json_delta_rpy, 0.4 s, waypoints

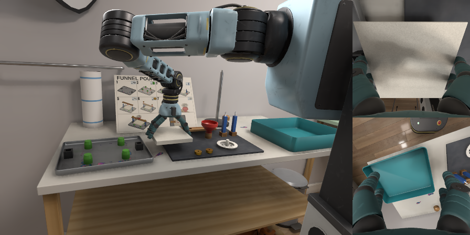R 441 -208 289, 0 0 -100, 0 100 0, 112, tips 19 -66 131, 19 66 131, -19 66 131, -19 -66 131. L 376 381 59, 0 0 -100, 32 -95 0, 112, tips 18 81 122, 19 -83 121, -19 -83 122, -19 81 123. Base. Camera -390 389 338, 96 -4 -26, -3 -100 6

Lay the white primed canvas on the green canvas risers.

{"right": {"position": {"x": -0.4, "y": 0.2, "z": -0.5}, "rotation": {"roll": 0.0, "pitch": -0.1, "yaw": 0.0}}, "left": {"position": {"x": -36.9, "y": 111.1, "z": 10.0}, "rotation": {"roll": 0.2, "pitch": 0.0, "yaw": -0.4}, "thumb": {"thumb_x": 0.0, "thumb_y": -6.0, "thumb_z": 3.0}, "index": {"index_x": 0.0, "index_y": 8.0, "index_z": 4.0}, "middle": {"middle_x": 0.0, "middle_y": 7.0, "middle_z": 3.0}, "ring": {"ring_x": 0.0, "ring_y": -8.0, "ring_z": 4.0}}, "base": {"forward": -0.2, "left": 0.1, "turn_left": 0.0}}
